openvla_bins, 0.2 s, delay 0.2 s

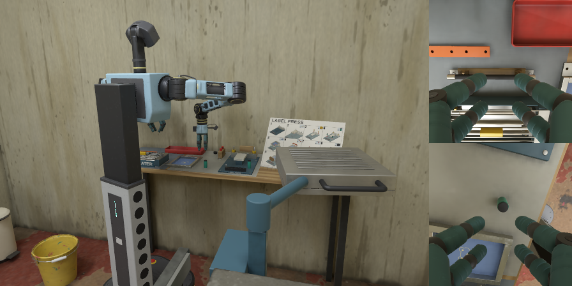R -67 24 1727, 2 98 21, -5 21 -98, 32, tips 19 -24 131, 19 24 131, -19 24 131, -19 -24 131. L -379 -88 1989, 2 97 25, 96 5 -27, 29, tips 19 22 131, 19 -23 131, -19 -23 131, -19 22 131. Base. Camera 1426, -2 -97 -25

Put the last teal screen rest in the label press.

128 137 131 130 148 133 74 128 128 128 128 128 128 128 128 128 128 128 128 128 128 128 128 128 128 67 128 128 128 128 128 128 128 128 128 128 128 128 128 128 128
